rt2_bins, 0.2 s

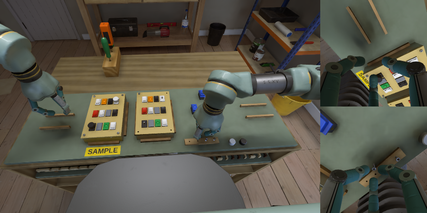R 365 -179 62, 0 0 -100, -97 -26 0, 20, tips 0 -18 147, 16 9 147, -16 9 147. L 446 325 148, 0 0 -100, 100 -1 0, 37, tips 0 27 146, 23 -14 147, -23 -14 147. Base. Head -4 52. Camera 100 -4 577, 61 -4 -79, -7 -100 0

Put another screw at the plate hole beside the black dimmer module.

0 128 128 121 128 128 128 220 128 128 128 128 128 128 128 128 128 128 128 128 128 128 128 188 128 128 128 128 128 128 128 128 128 128 128 128 128 128
